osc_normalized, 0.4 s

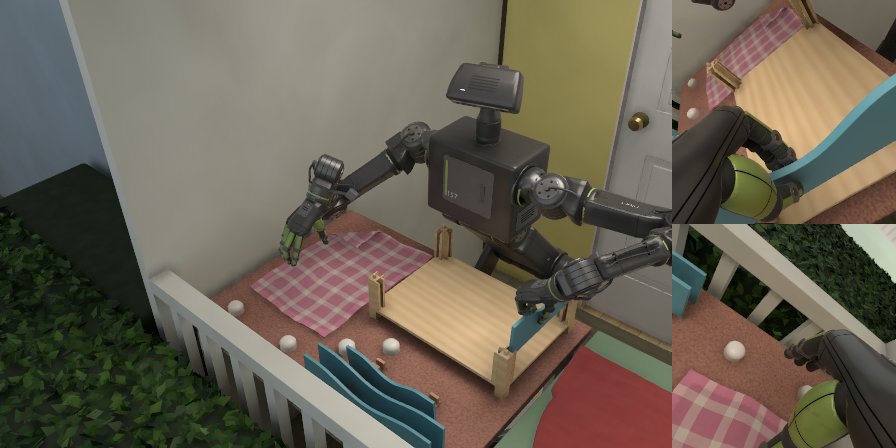R 507 -195 220, 0 0 -100, 100 0 0, 96, tips 15 -12 123, 21 106 124, 4 106 125, -13 107 122, -28 104 102. L 281 343 171, -4 1 -100, 1 100 1, 4, tips 16 -32 124, 24 -51 125, 7 -51 125, -10 -43 56, -22 -41 51. Base. Camera 1366 900 1281, -54 -61 -58, -72 69 -6

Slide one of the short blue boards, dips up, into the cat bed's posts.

[0.000, 0.000, 0.000, 0.000, 0.000, 0.000, -1.00, 0.000, 0.000, 0.000, 0.000, 0.000, 0.000, 0.000, 0.000, 0.000, 0.000, 0.000, 0.000, 0.000, 0.000, 0.000, -0.002, -0.005, -0.037, 0.000, 0.000, 0.000, 1.00, 0.000, 0.000, 0.000, 0.000, 0.000, 0.000, 0.000, 0.000, 0.000, 0.000, 0.000, 0.000, 0.000, 0.000, 0.000, 0.000, 0.000, 0.000]
